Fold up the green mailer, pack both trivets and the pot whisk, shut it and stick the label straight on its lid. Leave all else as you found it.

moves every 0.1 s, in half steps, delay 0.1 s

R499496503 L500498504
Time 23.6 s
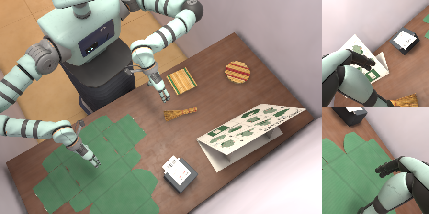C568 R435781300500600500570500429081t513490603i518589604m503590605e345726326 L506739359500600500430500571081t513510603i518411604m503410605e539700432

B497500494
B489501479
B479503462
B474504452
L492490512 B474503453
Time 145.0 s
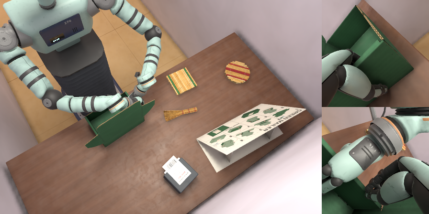C568 R483794363509599489580499559000t511533604i518539604m503540605e391761359 L474811375500600499575500566005t513471605i518455605m504453605e499774460

R489492494i501502501 Lt505471485i498519490m500510494
R486478491
R481468490 Lt504474488i500518492m500509496
R483474494 Lt502488496i500508497m500504498
R491486499 Lt500501500i500499500m501500500
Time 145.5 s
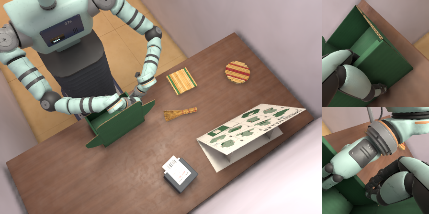C568 R481790361508599489580500559000t512534604i519542605m503540605e389760356 L474812375500600500575500566004t513470604i517455605m503453605e500774460

Lm501499500
Ri499499499 Lt500501500i500498500m500498500
Rt501503499 Lt500502500i500498500m500498500
Ri499498500 Lt500504500i500496500m500496500
Rt501504500 Lt501509500i500488499m500491500
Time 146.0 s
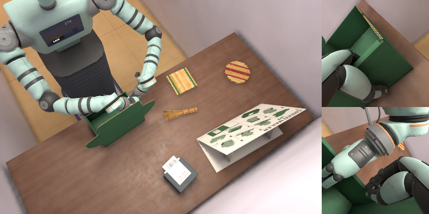C568 R480789361508599489580500560000t512534604i518542605m503540605e388759355 L474812375500600500575500566010t512473604i517452606m504451605e499773461

Lt501506500i500490500
Lt500503500i501494500
hold
Rt501503499
Rm500500499
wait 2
Rt501504499
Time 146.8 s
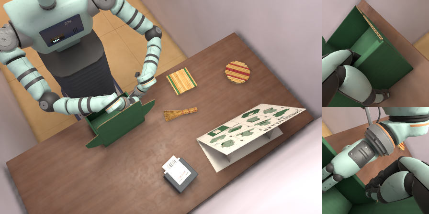C568 R480789361508599489580500560000t512535604i518542606m503541605e388759355 L474812375500600500575500566026t513480604i518442605m504442605e499773461

R491496499t501503499i500498499
R472494494503500501500t500494501i501509502m500509502
R447492486505502502500t500480501i502521501m500522502 L498488501500502500500t500504500i500496500m500496500
R421490479506504504500t501476500i500528500m500523501 L500464500
R406488474506504504500t500480499i499520498m501515499 L502438499
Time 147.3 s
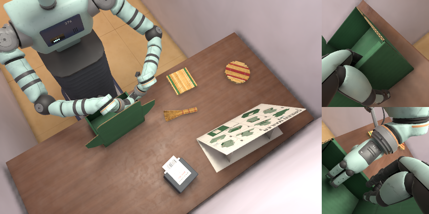C568 R472788358507599491581500559018t512524606i519554608m503555607e383761353 L474810375500600500575500566029t512482604i518440605m504440605e500773460

R400492470507504506500i498511498m500511499 L500416500
R400498463508504505500m500507499 L500408504500496500500
R402502458506504504500i500502500 L500418511501482502500
R406506457506502504500e421508485 L502438516502462506500
R409508458507502506500e426506492 L503462518503442507500e511490534
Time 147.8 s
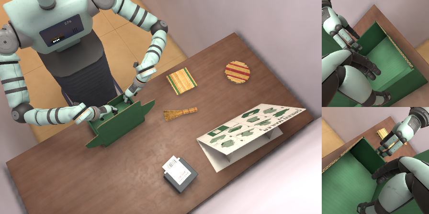C568 R446788349503600496583499555049t512509604i518570605m503570605e359764344 L475789376499600500568501573033t512484604i518438605m504438605e507762460

R417508461507502506500 L503478518501428508500e506500538
R437504471 L503484520501420508500e505500536
R459502482 L503486525502414510500e503498529
R481500490501502502500 L504486528502408510500e503498518
L504488528502408510500e503496501
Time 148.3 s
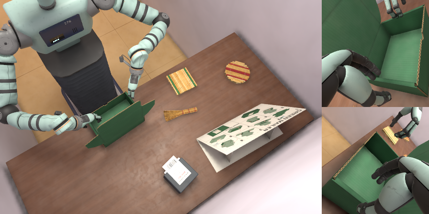C568 R428789340501600500584500554050t512508604i518571606m503571605e343765343 L476783382492600498501502600033t512484604i518438605m504438605e510760470

R499498503 L505488524501414508500e501494487
L503486518500430506500e500492477
L499492513501454504500
L499496509501476504500
L500496504501490502500
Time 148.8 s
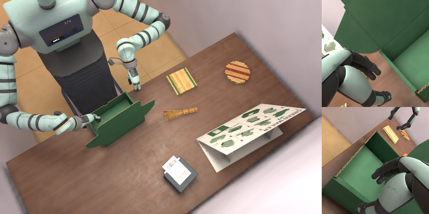C568 R428790340500600500584500554050t512508604i518571606m503571605e342765343 L477781387489599492442500581033t512484604i518438605m504438605e510758468

hold
hold
hold
hold
R520494514497498499500t501505500i500496500m500496500
R543492528497496497500t501506500i500495500m500495500
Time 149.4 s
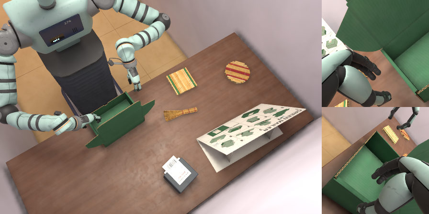C568 R428790340500600500584500554050t512508604i518571606m503571605e342765343 L477781387489599492439500580033t512484604i518438605m504438605e510758467

R557492536497494497500m500495500
R563490540495494498500t500504500i500495500m500495500
R565490541494494496500t500504500i500495500m500495500
R563492542496494495500t500504500i500494500m500495500
R561494541497494497500t500504500i500494500m500495500
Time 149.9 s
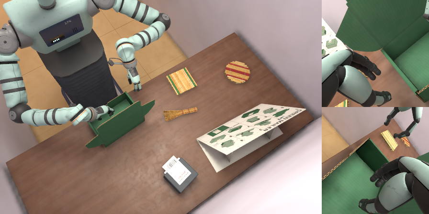C568 R446788351503600496581500559034t513516604i518563606m503562605e356765344 L477781387489599492440500580033t512484604i518438605m504438605e510758467

R560496539t500503500i500494500m500495500e561502519
R559498537t500504500i500494500m500495500e561504524
R556500534499500498500i500494500m500495500
R554502535t500504500i500494500m500495500
R554502535t499504500i500494500m500495500
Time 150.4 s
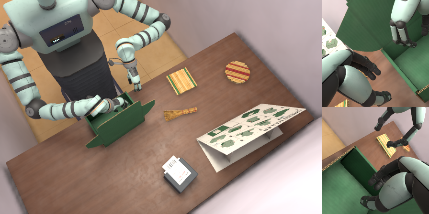C568 R463788361503600495580500560020t513521604i518553606m503555605e373764349 L477781387489599492440500580033t512484604i518438605m504438605e510758467

R554502535t499504500i500494500m500495500
R551504532t500504500i500493500m500495500
R537508524t500504500i500493499m500495500
R520510514t500505500m500495500
R507504506t500505500m500495500
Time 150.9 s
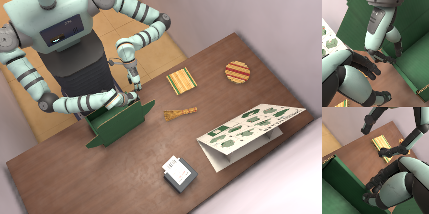C568 R477791369503600495580500560006t513527604i518543605m503547605e386762356 L477781387489599492440500580033t512484604i518438605m504438605e510758467

Rt500505500i500499500m500495500
Rt500505500m500497500
R496498500t500505500
Rt500505500 L500498504
R496504500t501507497i499495498m500498498 L505498519
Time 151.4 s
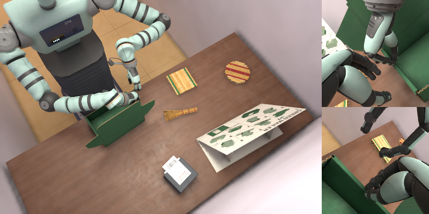C568 R477792369504600495580500560000t513533605i518543606m503542605e387762357 L477781387489599492440500580033t512484604i518438605m504438605e510758467

R493512498t502517493i498488495m501494497 L512496532
R494514500t501510496i499492497m500497498 L509496522
R496512500t501502499i501497499m500500501 L499496509
R497518497 L498498501
R495522498t501503499m501500500
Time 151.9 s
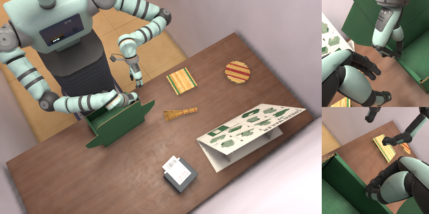C568 R477793369505600495580499560000t512534604i517541605m503541605e386763357 L479781392489599492440500580033t512484604i518438605m504438605e511757473

R493524498i501499500
hold
Rt501504498
Ri500501500m499500500
hold
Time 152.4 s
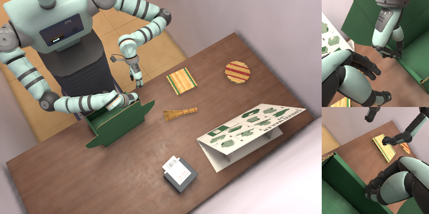C568 R477794369505600495580499560000t512533604i518539604m504541605e387763357 L479781392489599492440500580033t512484604i518438605m504438605e511757473

Rt501504499
Ri501502501
hold
Ri501503501 L497496497
Rt501504499 L499496496
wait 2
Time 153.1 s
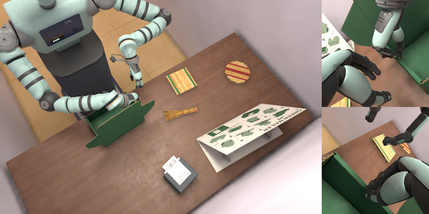C568 R477794369505600495580499560000t511532604i518539604m503541605e387764357 L479781391489599492440500580033t512484604i518438605m504438605e511757473

hold
R491506499
R491492499t500503499
R492480497
R492472497t500503498
R492480501
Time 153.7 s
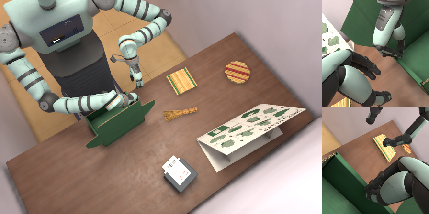C568 R476792368504600495580500560000t511533604i518540605m503541605e386763356 L479781391489599492440499580033t512484604i518438605m504438605e511757473

Rt501503499
R497496499
hold
R495498498
R476496488
